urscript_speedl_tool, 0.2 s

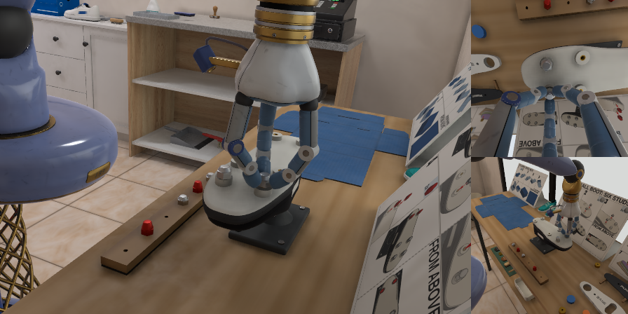R 50 202 447, -1 100 0, 86 1 52, 12, tips 0 -14 146, 13 6 146, -12 7 146. Base. Camera 356, 3 38 92, 100 -8 0

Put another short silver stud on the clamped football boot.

speedl(in_tool([0.003, 0.004, -0.001, -0.01, 0.01, 2.06]), a=5)
rq_move(255)
set_thumb([0.000, 0.000, 0.000])
set_index([0.000, 0.000, 0.000])
set_middle([-0.009, -0.003, 0.004])
set_base([0.000, 0.000, 0.00])
